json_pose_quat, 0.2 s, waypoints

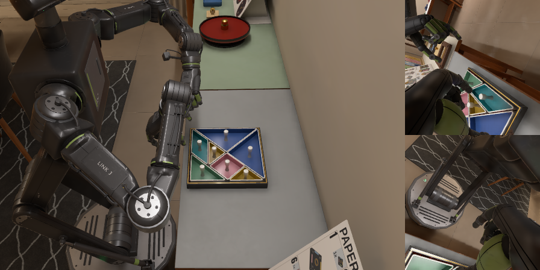R 297 -121 155, 31 13 -94, -92 28 -27, 49, tips 15 3 124, 15 91 125, 6 43 74, -10 40 66, -22 39 59. L 381 54 134, 30 -15 -94, 45 89 0, 49, tips 15 -3 125, 15 -91 125, 6 -43 74, -10 -40 65, -22 -39 60. Base. Camera 369 -861 912, 3 71 -70, 100 -7 -3
{"right": {"position": [0.297, -0.121, 0.155], "rotation": [0.167, -0.600, 0.781, -0.044], "gripper": 0.049, "thumb": [0.015, 0.003, 0.124], "index": [0.015, 0.091, 0.125], "middle": [0.006, 0.043, 0.074], "ring": [-0.010, 0.040, 0.066], "little": [-0.022, 0.039, 0.059]}, "left": {"position": [0.381, 0.054, 0.134], "rotation": [0.166, 0.230, 0.958, -0.041], "gripper": 0.049, "thumb": [0.015, -0.003, 0.125], "index": [0.015, -0.091, 0.125], "middle": [0.006, -0.043, 0.074], "ring": [-0.010, -0.040, 0.065], "little": [-0.022, -0.039, 0.060]}, "base": [0.000, 0.000, 0.000]}

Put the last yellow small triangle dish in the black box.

{"right": {"middle": [0.006, 0.044, 0.073], "little": [-0.021, 0.039, 0.059]}, "left": {"position": [0.362, 0.091, 0.146], "rotation": [0.169, 0.166, 0.971, -0.033], "index": [0.015, -0.091, 0.126], "ring": [-0.010, -0.040, 0.066], "little": [-0.021, -0.039, 0.060]}}
